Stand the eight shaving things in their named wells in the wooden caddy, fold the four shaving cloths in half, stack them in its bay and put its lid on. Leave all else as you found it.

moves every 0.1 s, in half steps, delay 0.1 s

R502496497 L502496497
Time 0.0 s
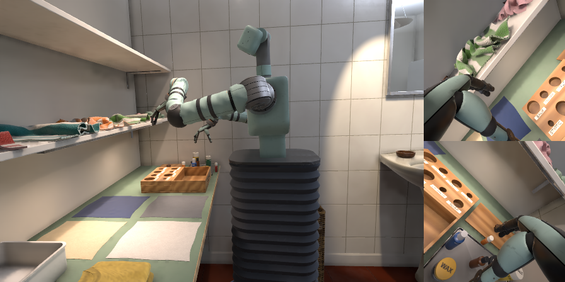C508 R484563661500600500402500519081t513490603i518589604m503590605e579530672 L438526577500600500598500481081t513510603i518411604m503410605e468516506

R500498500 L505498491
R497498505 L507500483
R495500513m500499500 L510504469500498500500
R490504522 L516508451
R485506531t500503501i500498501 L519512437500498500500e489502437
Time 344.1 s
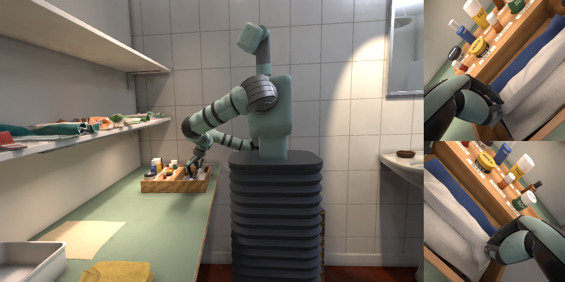C508 R481598632521598498403521509000t516540602i518549606m504543603e565569627 L476598585522597498597477491000t512459601i520453605m502452605e480529512

R521510496498500495500 L515512497
R513516498 L506516497501500503500
R504518497501500503500 L501518498502500505500
R499516497502500508500 L498514499501500507500
R498512499501500510500 L499508497501500510500
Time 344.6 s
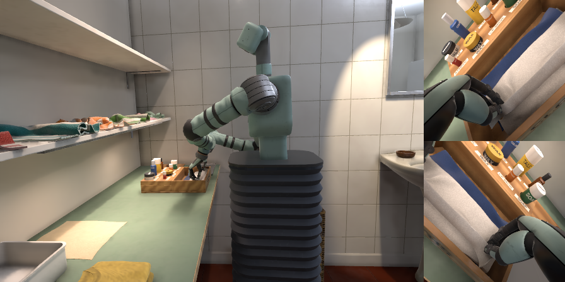C508 R484602631523597498403523509000t516540602i518549606m504543603e568569626 L478603585522598498597478491000t512459601i520453605m502452605e482531513

R498508499501500510500 L499506497501500510500e508516498
R498506499501500510500 L498506499501500510500
R498506499501500510500 L497504498501500510500
R498504499501500510500 L497502498501500510500
R498504499501500510500 L497504498501500510500e510514499
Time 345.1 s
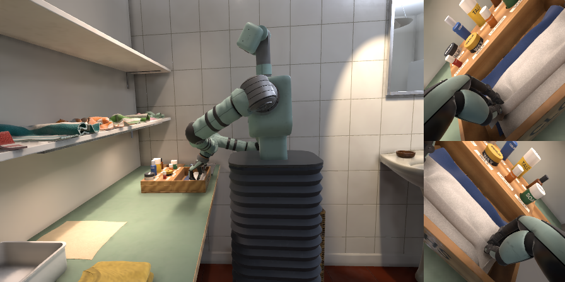C508 R483605632514599499401514509000t516540602i518549606m504543603e572570623 L477605585513599499599487491000t512459601i520453605m502452605e484534513

R498504499501500510500 L497504496501500510500
R497502498501500510500 L499502497501500507500e511518497
R497502498501500510500 L498502499501500507500e511520497
R498500499501500507500 L499502497501500507500
R500500500502500505500 L499500497502500505500
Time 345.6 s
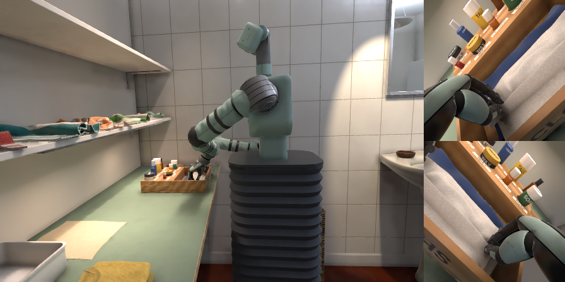C508 R482607632505600499401505509000t516540602i518549606m504543603e575570621 L475607585505600499599495491000t512459601i520453605m502452605e486538512

L499500497501500503500
R501498498501500503500 L499500497501500503500
L501498498
hold
hold
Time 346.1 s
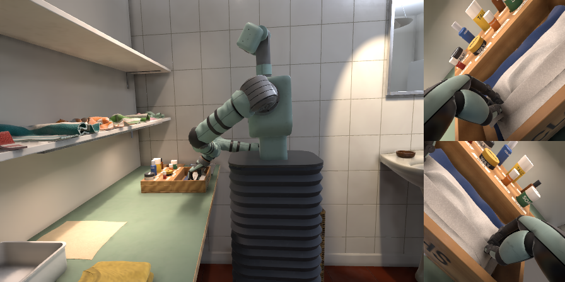C508 R481607632502600500400502509000t516540602i518549606m504543603e576570621 L475607585502600500600498491000t512459601i520453605m502452605e487539512

R501498498499500502500t501523486 L501498498499500502500i497519491
R501500498501500503500t499516491i499481492m500496498 L501500498501500503500t503486493i497514494m502507496e510510499
R501500498501500503500t497500499i500494497m500504500 L502500497501500503500t502502500i498503498m501500499e509512496
R501498498500500504500t496491502i500499499m500506501 L502498497500500504500t502511503i500498500m501498500
R501498498502500505500t496483502i501506499m500513502 L502500497500500504500t501518503i499493500m501493500
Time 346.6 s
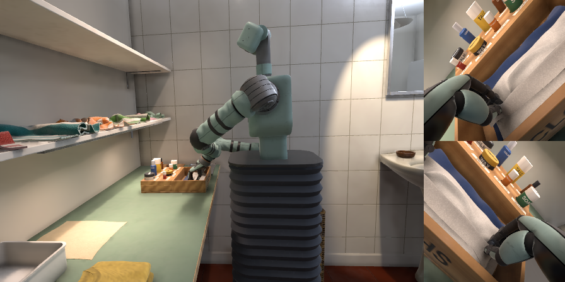C508 R481608632500600500400500509000t516539602i517550606m504544603e576570620 L475608585500600500600500491000t512460601i518452605m503451605e488540512

R499498497t496487503i500501500m500508503 L501498498502500505500t502515503i499496501m501496500
R499498497501500503500t498486501i500507500m500510501 L503498499t500513502i499490501m500493501
R499498497500500504500t500496500i500503500m500503500 L503498499501500503500t500504501i499493501m500498501e507512499
R499498497500500504500t500494500i500507500m500506500 L501498498500500504500t500505500i500489500m500494500
R501498498501500503500t501499500i500503500m500501500 Lt500500499i500494500m500498500
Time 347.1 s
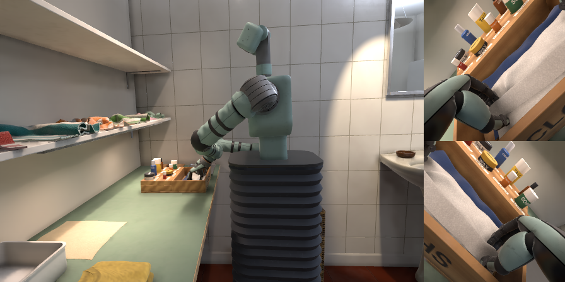C508 R480608632496600500400496509021t512522604i518555605m504556605e577570620 L475608585496600500600504491022t513478605i517443605m503444606e489541512

Rt500494500i500507500m500506500 Lt500505499i500490499m500494499
R498496499m500504500 Lt500504500
Rt500496500i500504500 Lm500496500
Li501502500
Lt500501500i501505500
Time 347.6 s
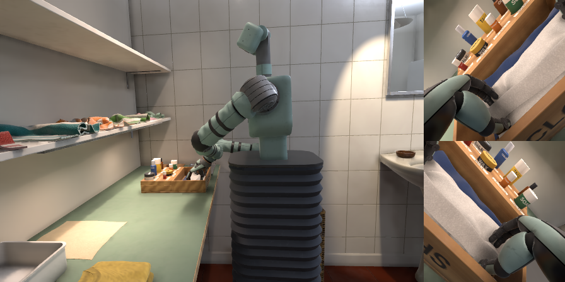C508 R480608632495600500401495509032t512517604i518562605m504562605e577570620 L475608585495600500600505491035t513483604i517432605m503438605e489542512

Rt500497500i500502500m500503500 Lt500503500i501503501m500497500
hold
R501498498i500502500
hold
Rt500498500i500503500m500502500 Lt500503500i500498500m500498500
R499496497t500497500m500502500 Li500497500m500498500
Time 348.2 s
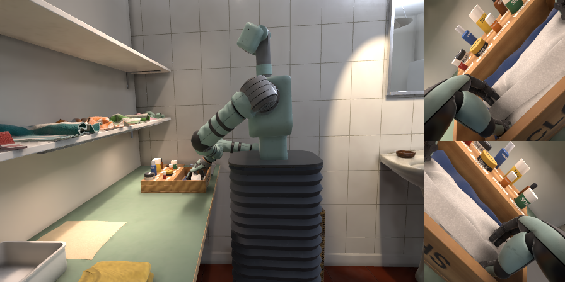C508 R480608632495600500401495509038t512514604i518564605m503565605e577570620 L475608585495600500600505491037t513486604i518436606m503435605e489542512

Rm500502500 Lm500498500
hold
Rt501498500i500502500m500502500 Lt500502500i500498500m500498500
Rt501497500i500503500m500503500 Lt500503500i500498500m500497500
R498496499
hold
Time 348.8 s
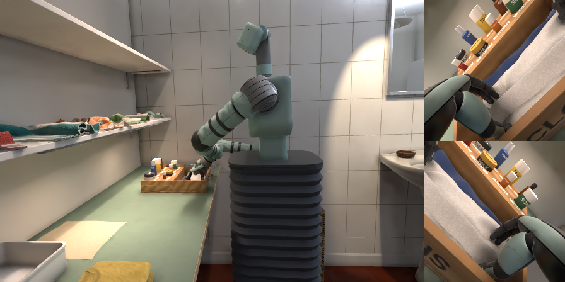C508 R480608632495600500401495509046t513510604i518568605m503568605e577570620 L475608585495600500600505491045t512489604i518432606m503432605e489542512

Rt500498500i500502500m500502500 Lt500502500i500498500m500498500
Rt500498500i500503500m500503500 Lt500503500i500497500m500497500
Rt500498500m500502500
hold
Rt500498500i500502500m500502500 Lt500502500i500498500m500498500
R499498497t500497500i500503500m500503500 Lt500503500i500497500m500497500
R497498498t500498500i500502500m500502500 L499498497m500498500
R497496498t500496500i500504500m500504500 L497498498t501504500i499496500m500496500
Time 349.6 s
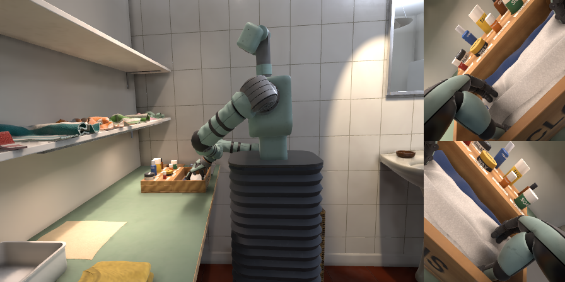C508 R479608632495600500401495509055t513506604i518573605m503573605e576570620 L475608585495600500600505491055t512494604i518427606m503427605e489542512

R497496498t500498500i500502500m500502500 L497496498m500498500
R496496500t500495500i500505500m500505500 L497496498t500505500i500495500m500495500
R496496500t500498500i500501500m500502500 L496498500t500503500i500498500m500498500
R497496498t500494500i500505500m500505500 L496498500t500505500i500495500m500495500
R497496498t500498500i500502500m500502500 L497496498t500503500i500498500m500497500
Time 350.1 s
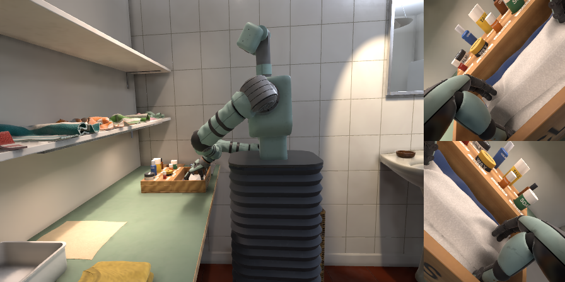C508 R477608632495600500401495509063t513502604i518577605m503578605e575571620 L473608585495600500600505491065t513499604i518422606m503422605e489542512

R497496498t500494500i500506500m500506500 L497496498t500505500i500495500m500494500
R495498497t500498500i500502500m500502500 L497496498t500503500i500498500m500497500
R494498499t500494500i500506500m500506500 L497496498t500505500i500495500m500495500
L497498498
hold
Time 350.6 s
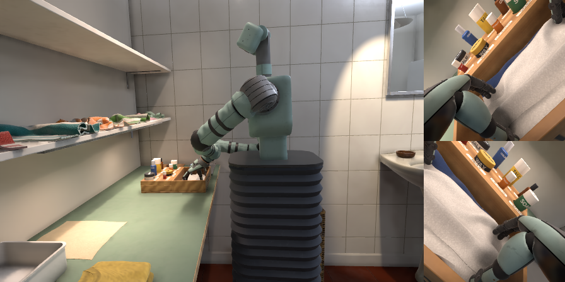C508 R476608632495600500401495509077t513495604i518585605m503584606e573571620 L472608585495600500600505491078t512506604i518415606m503416605e489541512

R501496498 L501496498
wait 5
L500498500
hold
hold
hold
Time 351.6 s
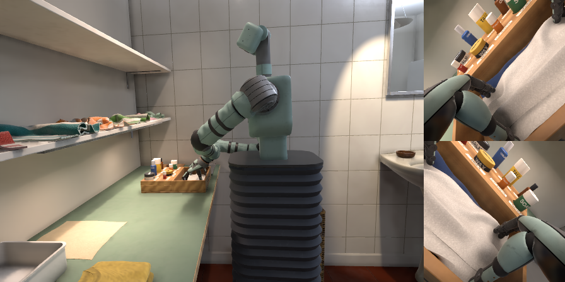C508 R476608632495600500401495509081t513493604i518586605m503586605e573571620 L471608585495600500600505491080t513507604i518414605m503414605e489541512

L503494499
R501494498
R501490498 L501492498
R501488498 L502490497
R502488497 L502488497
R502486497 L501486498
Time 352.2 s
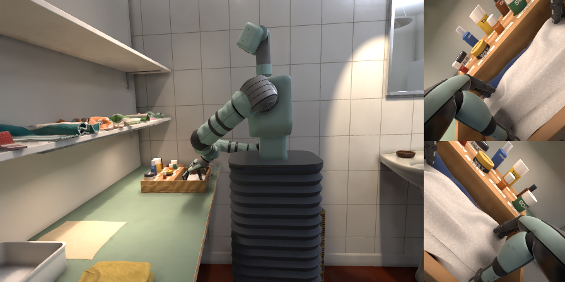C508 R476607632495600501400495509081t513493604i518586605m503586605e573571621 L471607585495600500599505491080t513507604i518414605m503414605e488541512

R501486498 L501486498
R499486497t500501500i500499500m500499500 L499486497501500503500
R499486497 L499486497
R499486497501500503500t500503500m500498500 L501486498t500497500i500502500m500503500
R498488499t500506500i500495500m500495500 L499488497t500491500i500507500m500508500
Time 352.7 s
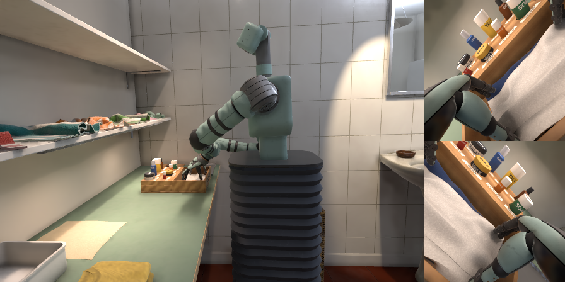C508 R475604632495600501401495509079t513494604i518585605m503585605e573570621 L471604585494600501599506491080t513507604i518414605m503414605e487540511

R497490498t500508500i500492500m500493500 L497492498t500488500i500511500m500512500
R495492497t500511500i500488500m500488500e491502495 L496494500t500489500i500511500m500512500
R497494498t500505500i500491500m500490500 L496494500t500489500i500511500m500512500
R498496499t500505500i500496500m500495500 Lt500498500i500499500m500501500
Rt500504500i500499500 Lt500489500i500505500m500503500
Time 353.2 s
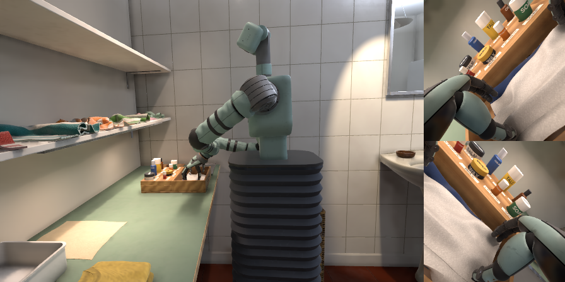C508 R474602632494600501401494509057t513504604i518574605m503574605e571571621 L470603586494600500599506491053t513494605i518428606m503428605e487539511

Rt500514500i500493500m500497500 Lt500498500i500501500m500502500
Rt500504500i500497500 Lt500496500i500506500m500505500
R501496498t500508500i500495500m500496500 Lt500497500i500504500m500505500
Rt500496500i500501500m500498500 Li500504500m500505500
Rt500497500 Lt500497500i500505500m500504500
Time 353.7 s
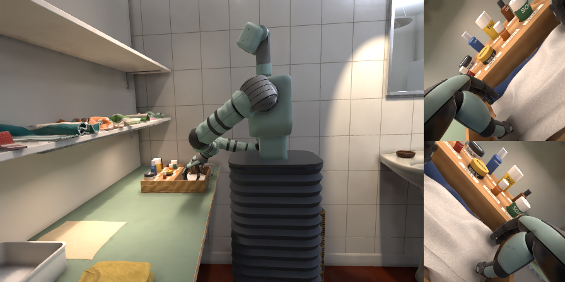C508 R474602632494600501401494509044t513512605i518569606m503570605e571571621 L470603586494600500599506491042t513488605i518432606m503433605e487539511

Lt500493499i500506499m500503499
Lt501483496i500512497m500506498
Lt500499500i500501500m500501500
Lt500504501m500499501
hold
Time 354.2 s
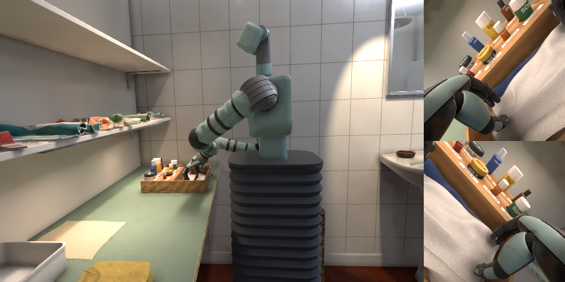C508 R474602632494600501401494509047t513510605i518569606m503569605e571571621 L470603586494600501599506491022t513475603i518443604m503440604e487539511

hold
R501498498 L501498498t500502500
R501500498 L501500498
R501504498 L501504498
R502508497 L502508497
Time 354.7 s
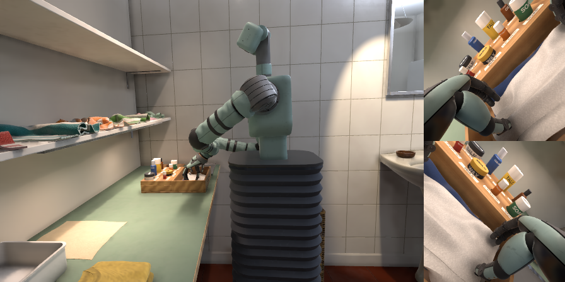C508 R474603632494600501401494509047t513510605i518569606m503569605e571571621 L470603586494600500599506491034t513484605i518438606m503437605e487539512

R502510497 L502510497
R501510498 L501512498
R501510498 L501512498
R501510498 L501510498
R501506498 L501506498
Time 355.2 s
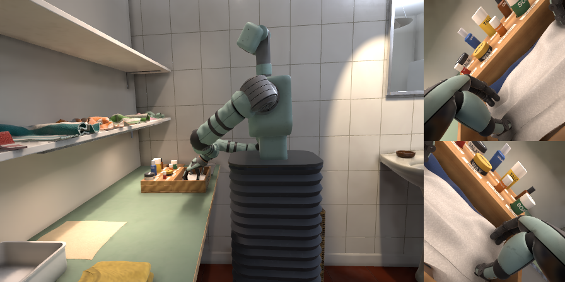C508 R474606632494600501401494509047t513510605i518569606m503569605e571571620 L470607586494600500599506491034t513484605i518438606m503437605e488541512

R501504498 L502504497
L504502497
R502500497 L503500499
hold
L501498498
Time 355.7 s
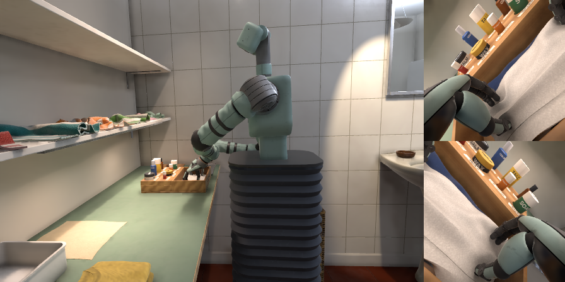C508 R474608632494600501401494509047t513510605i518569606m503569605e571571620 L470608586494600500599506491034t513484605i518438606m503437605e489541513

Rt500499500
hold
Rt500497500i500502500m500502500 Lt500502500i500498500m500498500
R503496499 Lt500503500i500497500
Rt500496500i500502500m500503500 L504498497i500498500
R505498498t500495500i500503500m500503500 L506498497t500506500i500496500m500496500
Rt500495500m500503500 Lt500504500i500498500m500498500
R504498497t500494500i500503500m500503500 L504496497t500508500i500495500m500495500
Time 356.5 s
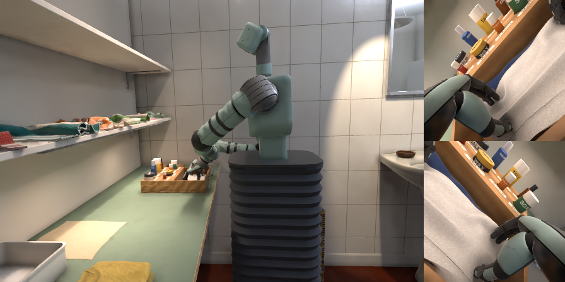C508 R474608632494600501401494509053t513507605i518572606m503572605e572571620 L470609586494600501599506491039t512487605i518435606m503435605e489542512

R504496497t500494499i500503500m500503500 L504496497t500503500i500498500m500498500
R504496497t500494499i500504500m500503500 L504498497t500505500i500494500m500494500
R505498498t500494499i500504500m500504500 L505498498t500501500i500497500m500497500
R505498498499500497500t500498500i500503500 Lt500504500i500494500m500494500
R504496497i500503500m500504500 L504496497501500498500t500502500i500497500m500497500
